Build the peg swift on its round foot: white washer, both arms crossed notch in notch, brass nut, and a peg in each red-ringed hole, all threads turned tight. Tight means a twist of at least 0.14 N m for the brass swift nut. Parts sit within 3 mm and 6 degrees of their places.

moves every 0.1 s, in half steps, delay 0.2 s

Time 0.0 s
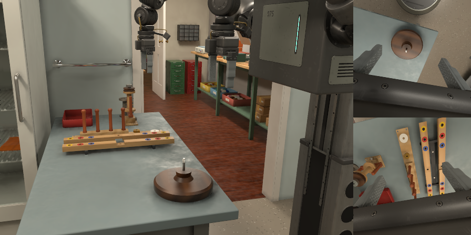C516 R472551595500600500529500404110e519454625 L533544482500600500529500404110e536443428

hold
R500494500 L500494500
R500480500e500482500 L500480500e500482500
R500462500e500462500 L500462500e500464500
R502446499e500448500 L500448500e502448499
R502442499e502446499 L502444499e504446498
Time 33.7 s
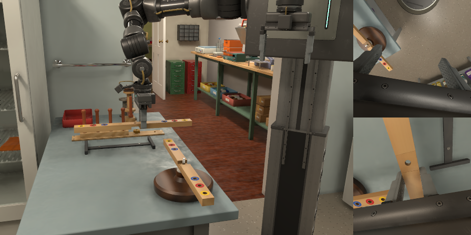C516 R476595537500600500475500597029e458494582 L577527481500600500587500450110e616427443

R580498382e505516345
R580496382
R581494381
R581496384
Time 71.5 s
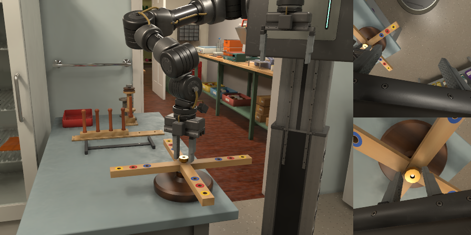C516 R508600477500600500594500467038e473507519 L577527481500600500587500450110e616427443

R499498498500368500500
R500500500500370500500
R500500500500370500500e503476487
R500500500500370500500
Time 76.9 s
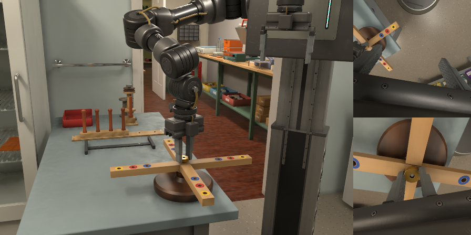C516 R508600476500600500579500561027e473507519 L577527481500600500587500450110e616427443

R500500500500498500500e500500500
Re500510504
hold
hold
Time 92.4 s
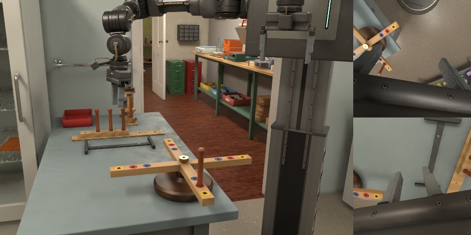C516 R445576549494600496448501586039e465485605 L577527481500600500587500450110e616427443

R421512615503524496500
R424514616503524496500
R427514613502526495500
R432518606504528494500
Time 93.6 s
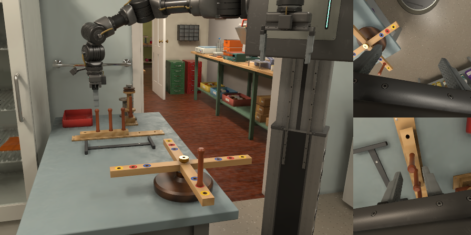C516 R418587590500600500475500597039e468487611 L577527481500600500587500450110e616427443

hold
R499506498
R502518499
R502536499
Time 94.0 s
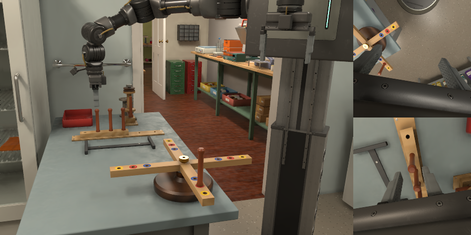C516 R418587590500600500475500597039e467487611 L577527481500600500587500450110e616427443

R502554499
R500564500
R501566497
R500556500
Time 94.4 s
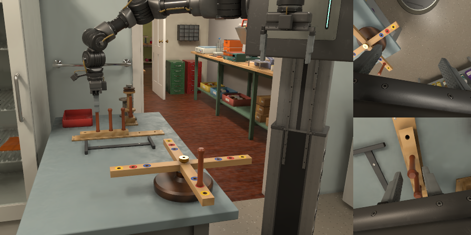C516 R418596590500600500475500597039e465489606 L577527481500600500587500450110e616427443

R500538500
R501520502
R502508499
hold
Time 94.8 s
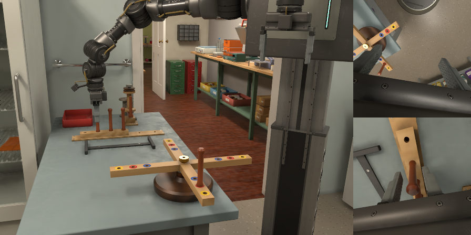C516 R418605590500600500475500597039e464492602 L577527481500600500587500450110e616427443

hold
hold
R500500500500500500461
hold
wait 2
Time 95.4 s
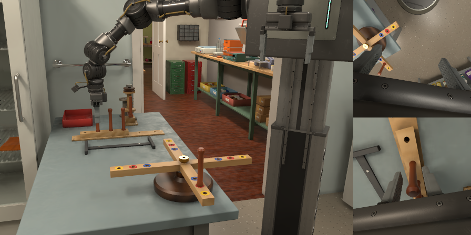C516 R418605590500600500475500597035e464492601 L577527481500600500587500450110e616427443

hold
hold
R500490500
R500474500
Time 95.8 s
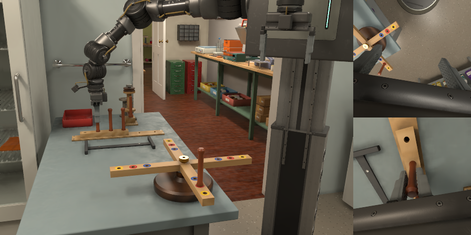C516 R419605590500600500475500597018e464492601 L577527481500600500587500450110e616427443

R512454487
R535436467
R564438439
R587452419
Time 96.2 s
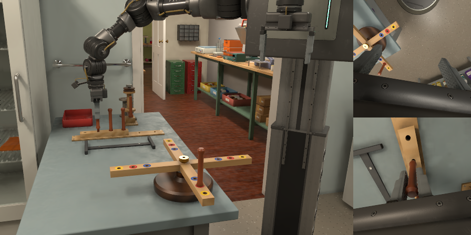C516 R421598587500600500475500597018e466489607 L577527481500600500587500450110e616427443

R600470405
R603480402
R604484399
R605486401
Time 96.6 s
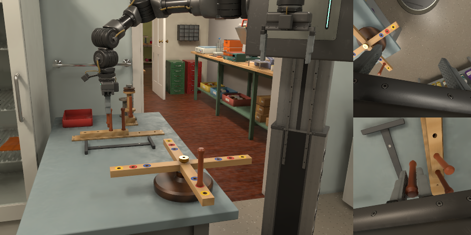C516 R438590571499600500475500597018e468487612 L577527481500600500587500450110e616427443

R608486399
R607484402
R606484400e467504420
R605484401
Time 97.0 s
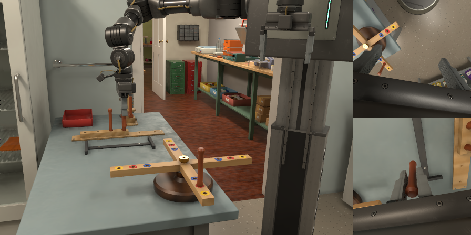C516 R458587552499600500475500597018e464488604 L577527481500600500587500450110e616427443

R606484403
R608484403
R607484406
R607484406e490504346
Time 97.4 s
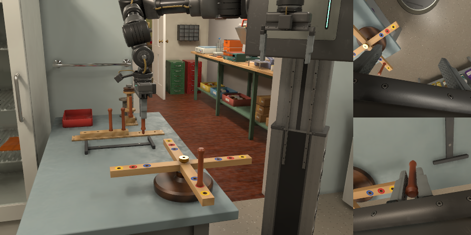C516 R478584533500600500475500597018e458489584 L577527481500600500587500450110e616427443

R612484406e501498332
R613484408e517484319
R614484410e531482321
R616482415e550468318
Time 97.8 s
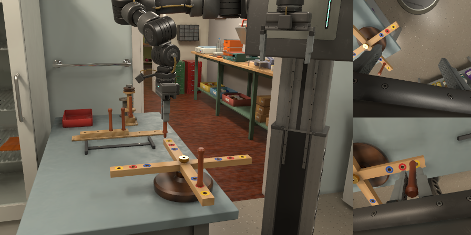C516 R499581515500600500475500597018e458489552 L577528481500600500587500450110e616427443

R618482419e569470325
R621482424e582474334
R622486430
R623490432
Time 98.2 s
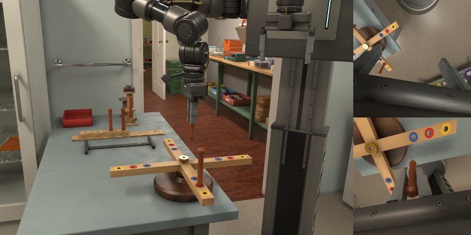C516 R521578499500600500475500597018e470483519 L577528481500600500587500450110e616427443

R609504441e600488387
R586518453e585494415
R556530470e559506444
R527532487e525526479
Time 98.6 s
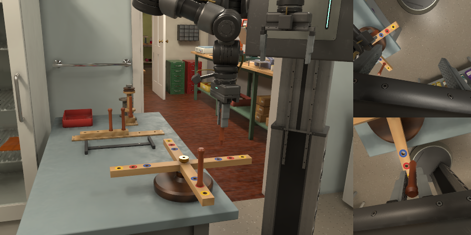C516 R542578488500600500475500597018e489482496 L577527481500600500587500450110e616427443

R505524497
hold
hold
R500500500
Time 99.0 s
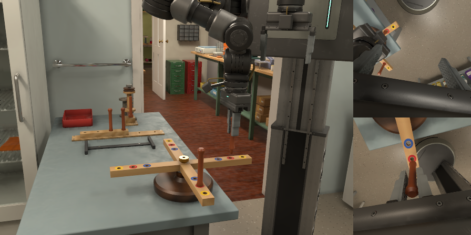C516 R545583486500600500475500597018e492486493 L577527481500600500587500450110e616427443

hold
hold
hold
R498502501
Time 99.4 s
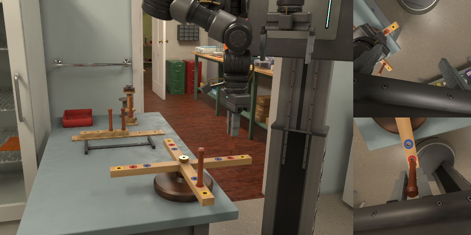C516 R545583486500600500475500597018e492486493 L577527481500600500587500450110e616427443

R499506498497500499500
R499510498
R499512498497500499500
R500512500
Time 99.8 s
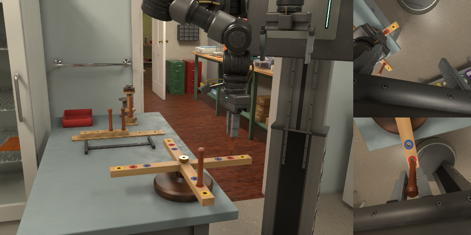C516 R545584486500600499475501597018e491487494 L577527481500600500587500450110e616427443

R500512500
R500512500
R500512500
R500512500
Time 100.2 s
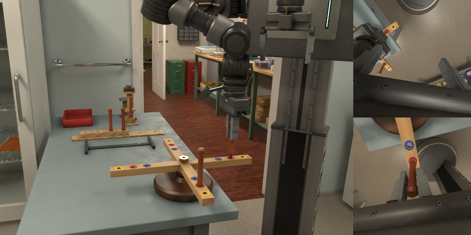C516 R545586486501600498475502597018e491489494 L577527481500600500587500450110e616427443

R500512500
R500512500
R500512500
R500514500
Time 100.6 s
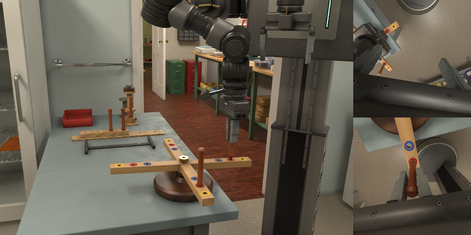C516 R545589486501600498475502597018e491491494 L577527481500600500587500450110e616427443

R500514500
R500514500
R500514500
R500514500
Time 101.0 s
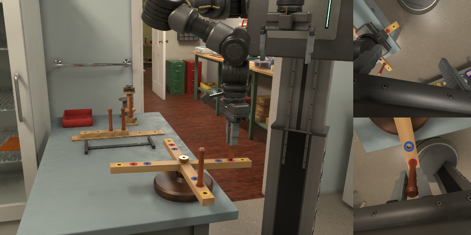C516 R545591486501600498475502597018e491493494 L577527481500600500587500450110e616427443

R500514500
R500512500
hold
R500500500
